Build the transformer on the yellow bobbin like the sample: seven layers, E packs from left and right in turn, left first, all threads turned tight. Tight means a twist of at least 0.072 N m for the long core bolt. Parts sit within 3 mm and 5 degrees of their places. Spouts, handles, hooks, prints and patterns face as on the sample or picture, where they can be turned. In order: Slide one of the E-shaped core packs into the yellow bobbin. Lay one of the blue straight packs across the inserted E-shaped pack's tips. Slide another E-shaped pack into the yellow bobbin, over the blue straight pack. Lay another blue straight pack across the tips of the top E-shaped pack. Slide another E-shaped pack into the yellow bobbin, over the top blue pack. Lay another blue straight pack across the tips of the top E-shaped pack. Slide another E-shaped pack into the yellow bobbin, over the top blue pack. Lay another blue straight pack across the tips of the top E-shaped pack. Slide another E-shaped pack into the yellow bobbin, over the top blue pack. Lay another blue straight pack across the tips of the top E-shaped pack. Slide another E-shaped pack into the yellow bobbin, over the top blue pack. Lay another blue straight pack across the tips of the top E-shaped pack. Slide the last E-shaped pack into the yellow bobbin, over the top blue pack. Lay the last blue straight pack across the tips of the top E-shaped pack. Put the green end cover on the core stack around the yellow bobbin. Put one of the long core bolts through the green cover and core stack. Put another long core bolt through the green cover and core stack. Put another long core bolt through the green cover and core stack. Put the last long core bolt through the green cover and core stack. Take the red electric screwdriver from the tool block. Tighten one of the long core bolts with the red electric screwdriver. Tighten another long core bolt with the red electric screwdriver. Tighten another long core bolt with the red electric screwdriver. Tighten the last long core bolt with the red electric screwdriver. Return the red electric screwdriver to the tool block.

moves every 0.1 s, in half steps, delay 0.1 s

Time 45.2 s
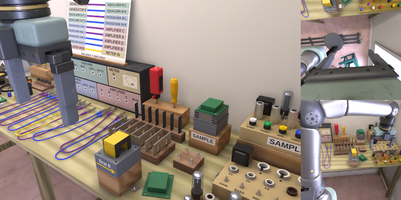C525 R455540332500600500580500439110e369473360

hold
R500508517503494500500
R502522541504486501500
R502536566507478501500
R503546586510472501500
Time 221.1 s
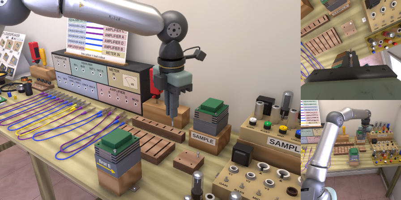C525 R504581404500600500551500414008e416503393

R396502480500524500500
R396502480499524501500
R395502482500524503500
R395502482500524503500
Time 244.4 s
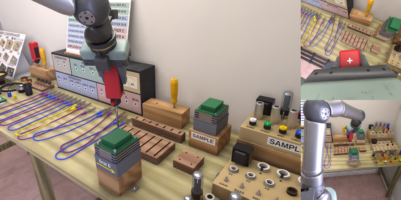C525 R469560415508587549599500484042e381477370

R501508501
hold
hold
hold
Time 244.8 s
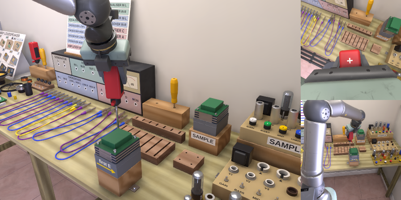C525 R469560415508587549599500484042e382477370

R501508499
hold
hold
hold
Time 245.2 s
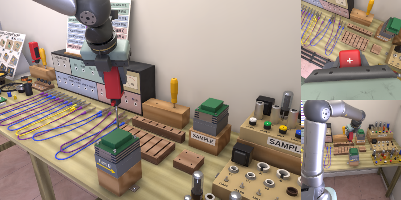C525 R469560415507587549599500486042e382477370

hold
R501510501
hold
hold
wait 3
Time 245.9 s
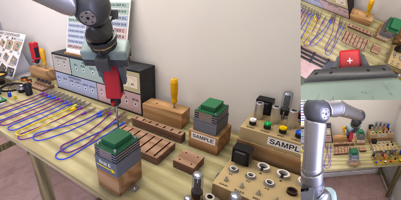C525 R469560415507587549599500485042e382477370

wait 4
R501488499
R507470496
R528456480
R552448458
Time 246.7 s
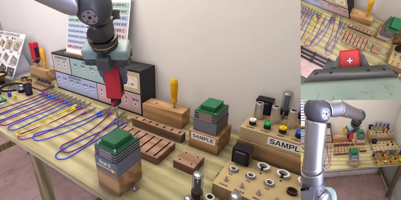C525 R470558415507587549599501485042e382477370

R554484455
R550506465
R528516477
R510520490
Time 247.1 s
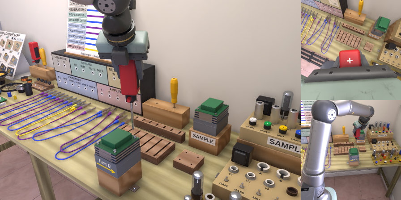C525 R482555406508587549599500484042e390480369

R501516499
hold
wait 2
R500500500
R497504500499500501500
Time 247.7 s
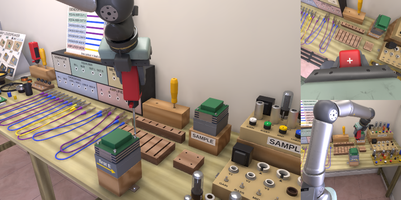C525 R482557406508587549599500484042e391480369

R497506500
R500508500
R501508499
R499510499
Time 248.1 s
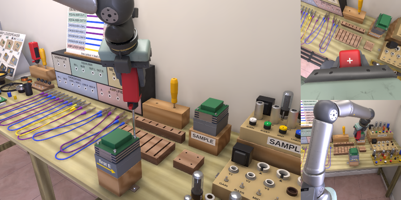C525 R482559406508587549599500484042e391480370

R499510499
hold
hold
hold
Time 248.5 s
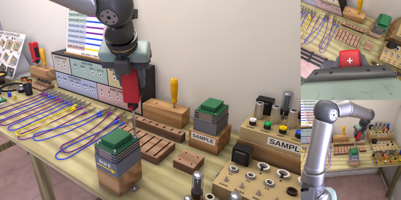C525 R482559406508587549599500484042e391480369

hold
R500510500
hold
hold
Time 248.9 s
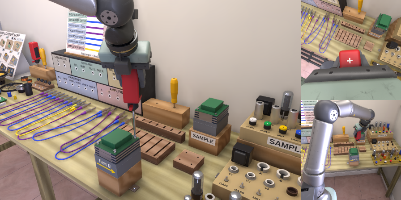C525 R482559406508587549599500484042e391480369

R500510500
hold
hold
hold
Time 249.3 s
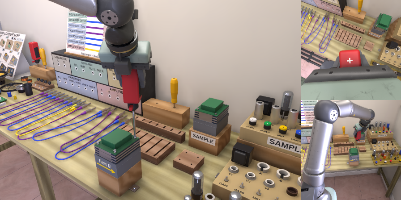C525 R482559406508587549599500484042e392480370

hold
hold
hold
R500510500
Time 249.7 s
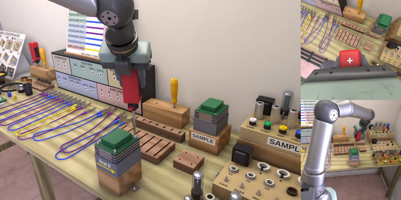C525 R482559406508587549599500484042e392480370

hold
hold
hold
hold
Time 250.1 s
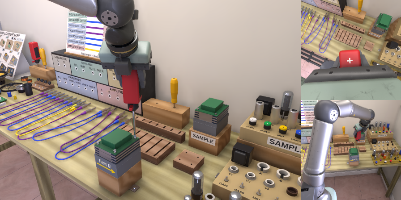C525 R482559406508587549599500484042e392480370

hold
hold
hold
hold
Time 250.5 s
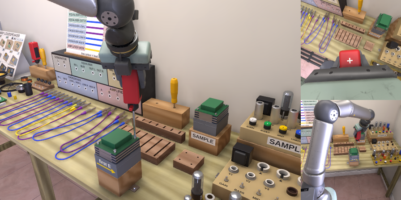C525 R482560406508587549599500484042e392481370

hold
hold
hold
R500510500
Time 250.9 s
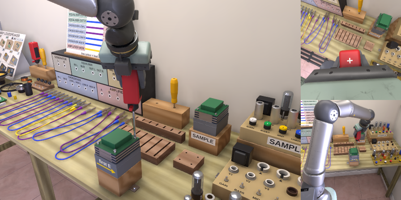C525 R482560406507587549599500484042e392481370

hold
hold
hold
hold
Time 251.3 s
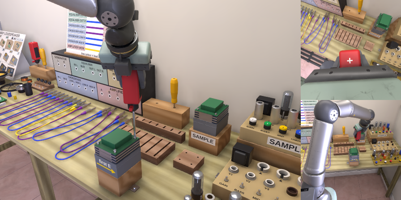C525 R482560406508587549599500484042e392481370

hold
hold
hold
hold
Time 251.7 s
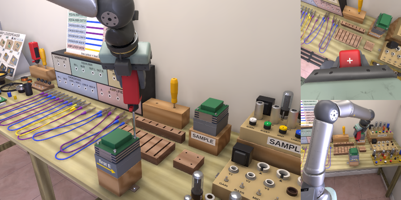C525 R482560406508587549599500484042e392481370

hold
hold
hold
hold
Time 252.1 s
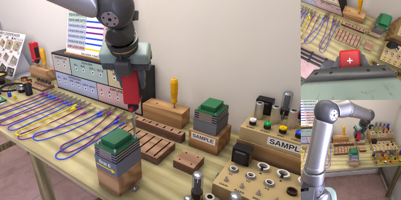C525 R482560406508587549599500484042e392481370

hold
R499508499
hold
hold
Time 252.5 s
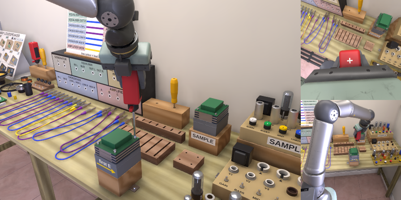C525 R482560406508587549599500484042e392480369

R500508500
hold
hold
hold
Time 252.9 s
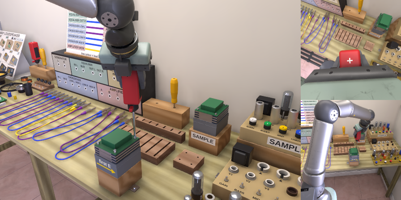C525 R482560406507587549599500485042e392481370

hold
R500510500
hold
hold
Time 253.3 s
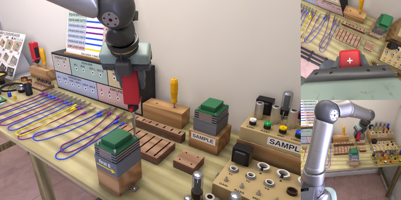C525 R482560406507587549599500486042e392481370

hold
hold
hold
R499484499
R494464492
